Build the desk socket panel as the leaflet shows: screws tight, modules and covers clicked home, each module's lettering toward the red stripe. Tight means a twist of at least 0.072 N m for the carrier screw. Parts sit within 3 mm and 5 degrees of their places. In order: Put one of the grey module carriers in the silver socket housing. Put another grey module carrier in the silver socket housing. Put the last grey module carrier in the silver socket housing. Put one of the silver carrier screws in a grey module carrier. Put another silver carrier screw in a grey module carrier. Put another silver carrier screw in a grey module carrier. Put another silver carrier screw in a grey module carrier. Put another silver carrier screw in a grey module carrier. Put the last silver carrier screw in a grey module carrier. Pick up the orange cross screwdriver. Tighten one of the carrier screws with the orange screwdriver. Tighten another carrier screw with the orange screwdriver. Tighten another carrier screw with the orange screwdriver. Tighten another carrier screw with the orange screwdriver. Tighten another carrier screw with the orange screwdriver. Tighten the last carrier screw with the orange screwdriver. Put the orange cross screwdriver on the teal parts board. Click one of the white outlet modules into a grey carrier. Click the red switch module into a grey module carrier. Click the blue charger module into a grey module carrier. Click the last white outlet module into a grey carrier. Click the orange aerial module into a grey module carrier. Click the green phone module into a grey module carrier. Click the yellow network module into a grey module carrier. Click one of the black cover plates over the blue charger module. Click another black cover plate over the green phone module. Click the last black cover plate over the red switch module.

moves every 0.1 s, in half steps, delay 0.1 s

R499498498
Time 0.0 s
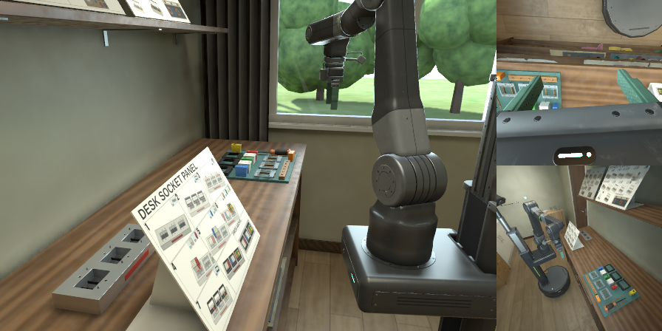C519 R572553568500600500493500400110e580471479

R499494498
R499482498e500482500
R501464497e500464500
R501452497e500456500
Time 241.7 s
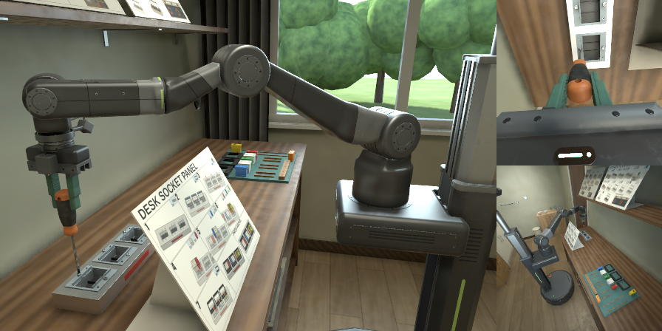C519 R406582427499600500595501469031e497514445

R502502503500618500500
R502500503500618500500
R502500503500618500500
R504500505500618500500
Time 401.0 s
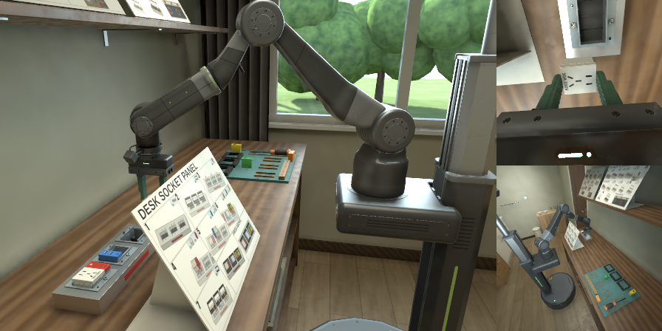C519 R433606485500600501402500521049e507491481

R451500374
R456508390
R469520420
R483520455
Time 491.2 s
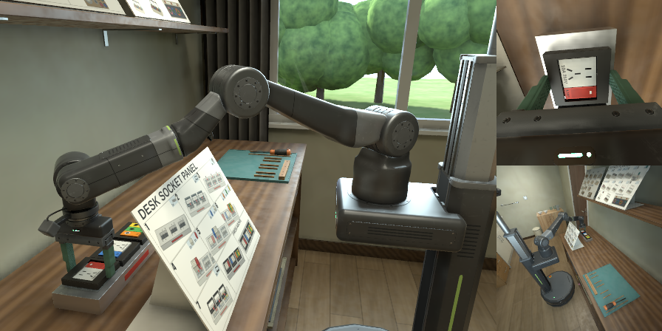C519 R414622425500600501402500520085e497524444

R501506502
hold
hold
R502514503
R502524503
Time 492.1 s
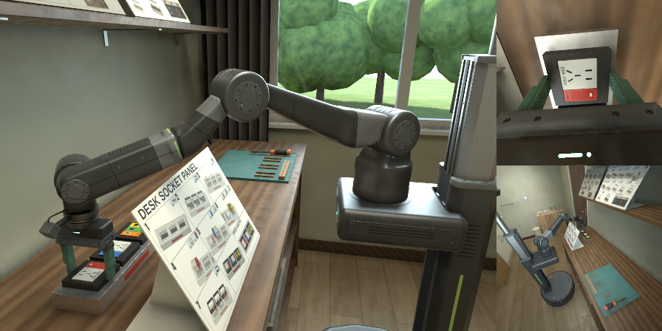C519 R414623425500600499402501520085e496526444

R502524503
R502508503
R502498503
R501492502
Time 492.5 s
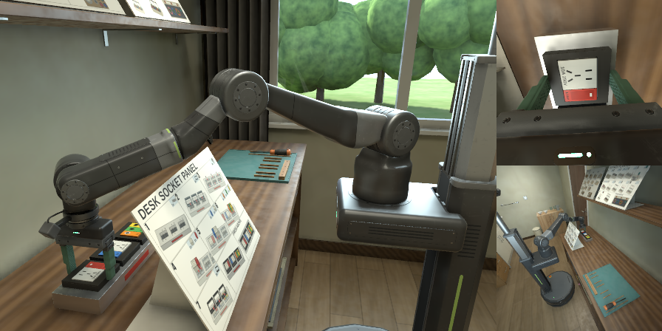C519 R414623425500600500402500520085e496525444

hold
R504492502
hold
hold
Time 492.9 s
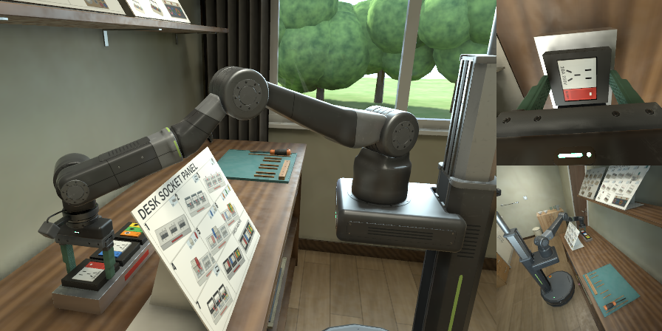C519 R414622425500600501402500520085e496524444

R501512502
R501526502
R501534502
R501544502
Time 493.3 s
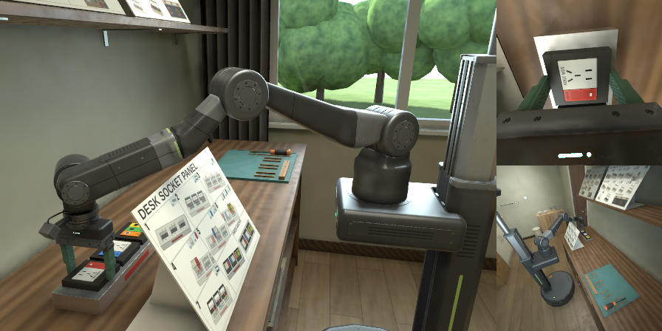C519 R414623425500600500402500520085e496525444

R501548502
R502544503
R502528503
R504510502
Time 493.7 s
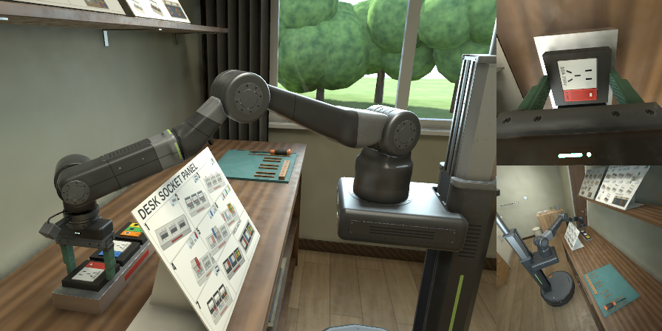C519 R414623425500600500402500520085e496526444

R504500502
R503494500
R501492502
hold
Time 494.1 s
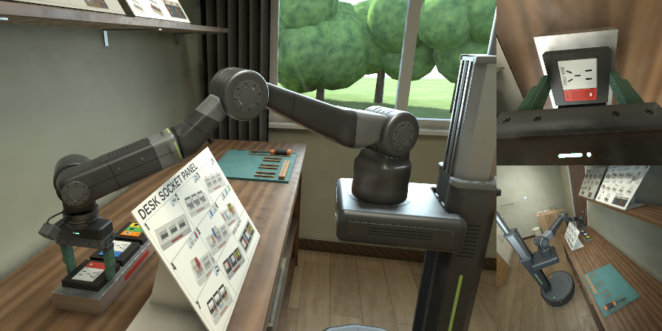C519 R414623425500600501402500520085e496525444

hold
hold
R504512502
R504526502
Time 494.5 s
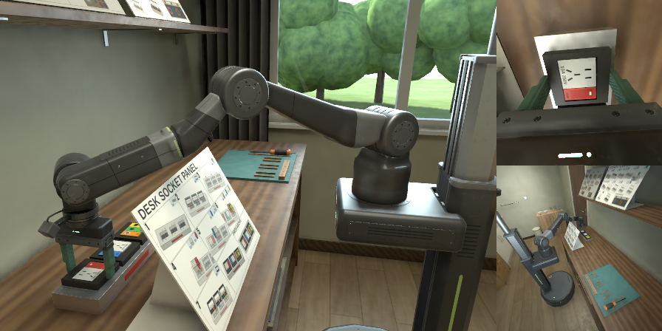C519 R414622425500600501402500520085e496524444

R502538503
R502544503
R502548503
R502544503
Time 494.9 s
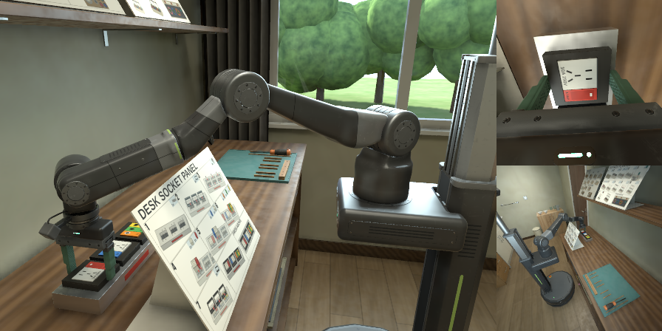C519 R414623425500600500402500520085e496527444

R502526503
R501508502
R501500502
R501494502
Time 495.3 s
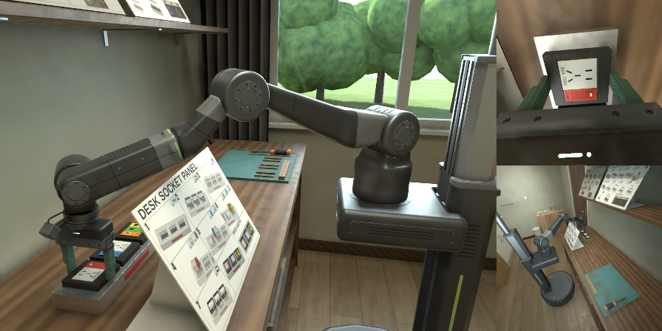C519 R414623425500600501402500520085e496526444

R504494502
R502494503
hold
hold
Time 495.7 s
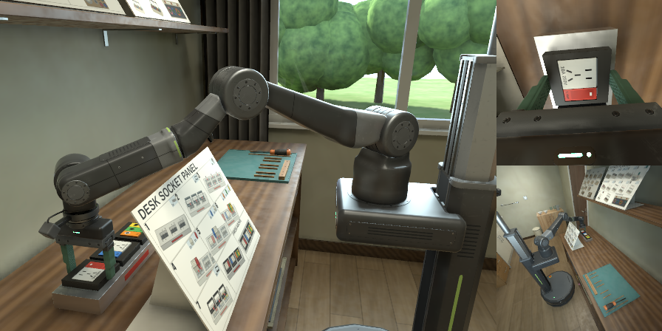C519 R414622425500600501402500520085e496524444

R503512500
R503526500
R502540499
R501546502
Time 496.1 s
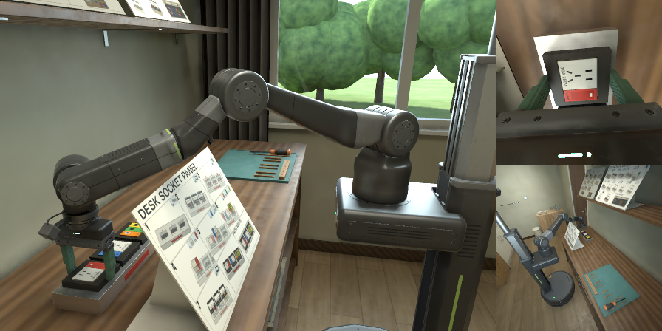C519 R414623425500600501402500520085e496526444

R501548502
R501544502
R502526503
R502506503
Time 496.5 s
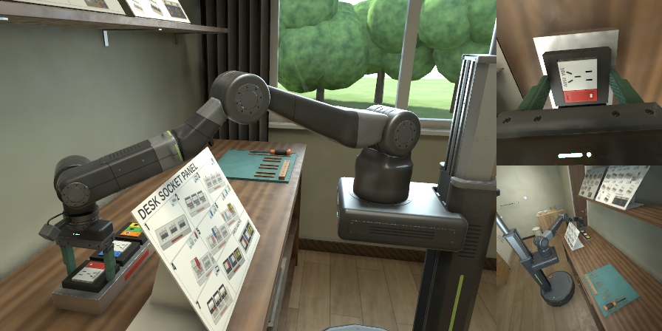C519 R414623425500600501402500520085e496527444

R502498503
R502492503
R502490503
hold
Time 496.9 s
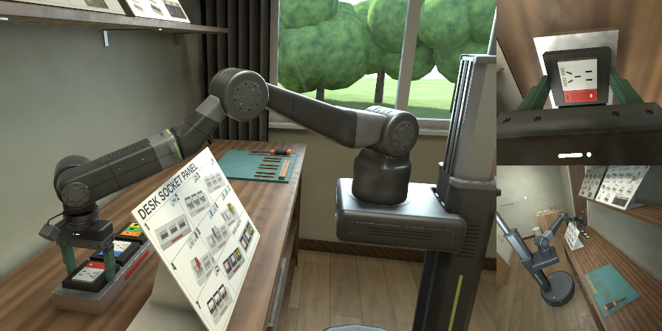C519 R414623425500600501402500520085e496525444

hold
R502490503500500500510
hold
hold
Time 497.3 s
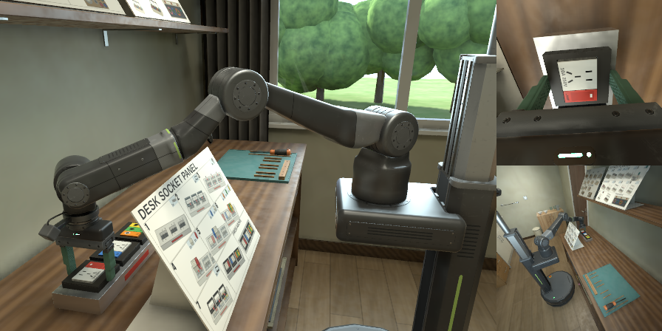C519 R414623425500600501402500520093e496525444

hold
hold
hold
hold
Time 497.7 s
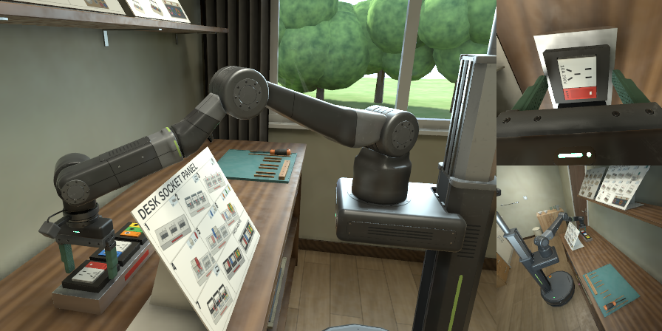C519 R414622425500600501402500520095e496524444

hold
R503474500
R503446500
R503414500
R501394502
